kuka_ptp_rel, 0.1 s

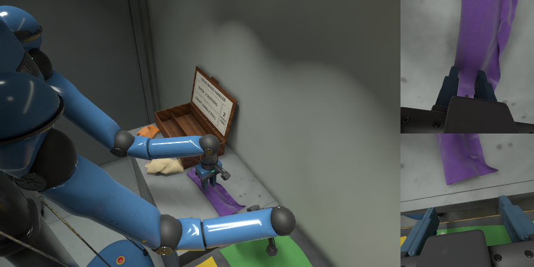R joints 24 26 73 33 -111 -103, 546 -301 72, 0 56 -83, 100 -3 -2, 94. L joints -35 31 69 0 -99 127, 522 -93 56, 1 -1 -100, 100 4 1, 27. Torso joints 789. Base. Camera 171 -632 880, 38 66 -65, 87 -50 0

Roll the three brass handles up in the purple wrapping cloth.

R: PTP_REL {A1 0.00, A2 0.03, A3 -0.06, A4 -0.01, A5 0.02, A6 -0.01}
L: PTP_REL {A1 -0.03, A2 0.18, A3 -0.39, A4 0.01, A5 0.15, A6 0.03}
L: GRIP(67.5)
